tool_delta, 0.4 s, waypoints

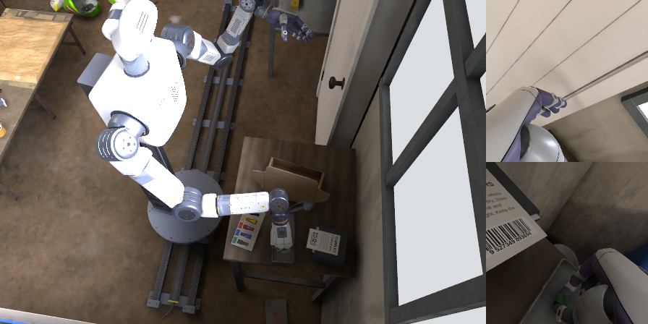R 121 1413 389, 7 100 0, 5 0 -100, 2, tips 15 34 124, 16 59 126, 6 44 71, -10 40 62, -21 39 56. L 168 985 1037, 38 21 -90, -84 -32 -43, 96, tips 15 12 123, 21 -106 124, 4 -106 125, -13 -107 122, -28 -104 102. Base. Camera 1435, -3 88 47, 100 3 0

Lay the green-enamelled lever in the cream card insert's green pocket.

R501500488500500500498t501511497i502488496m500500495r500501495l500501497 L499500500 B500500500
